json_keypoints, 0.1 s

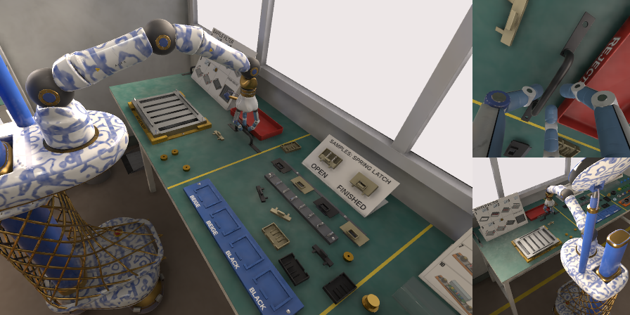R 673 -102 52, 1 0 -100, 100 1 1, 27, tips 0 -21 147, 19 11 146, -19 11 147. Base. Camera 119 -843 677, 43 62 -66, 85 -53 6
{"arm": {"points": [671.8, -101.5, 172.5, 649.2, -102.3, 52.3, 696.5, -101.7, 52.7], "thumb": [0.0, -21.2, 146.5], "index": [19.0, 11.1, 146.2], "middle": [-18.9, 10.9, 146.7]}, "base": [0.0, 0.0, 0.000]}

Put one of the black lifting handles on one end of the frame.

{"arm": {"points": [671.7, -101.2, 152.4, 649.4, -101.8, 32.2, 696.6, -101.6, 32.7], "thumb": [0.0, -21.7, 146.9], "index": [19.6, 11.3, 147.0], "middle": [-19.1, 11.0, 146.6]}}
